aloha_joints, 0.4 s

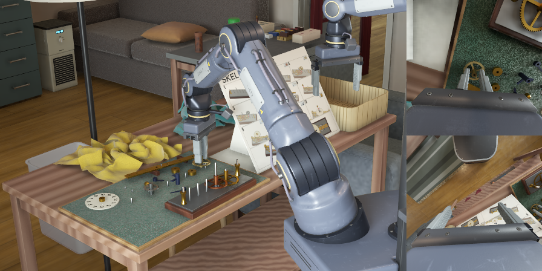R joints -34 26 -5 87 -16 77 35, 443 -42 1048, 0 0 -100, 0 100 0, 110. L joints -5 49 -24 72 -2 56 36, 586 308 842, 0 0 -100, -71 70 0, 22. Torso joints 472. Base. Camera -1151 777 1632, 89 -25 -37, -28 -96 -4
[-0.091, 0.859, -0.423, 1.261, -0.040, 0.986, 0.628, 0.20, -0.602, 0.448, -0.079, 1.525, -0.272, 1.348, 0.611, 1.00, 0.472, 0.000, 0.000, 0.000]

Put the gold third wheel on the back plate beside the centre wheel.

[-0.091, 0.859, -0.423, 1.260, -0.040, 0.986, 0.628, 0.00, -0.602, 0.448, -0.079, 1.525, -0.272, 1.348, 0.611, 1.00, 0.472, 0.000, 0.000, 0.000]
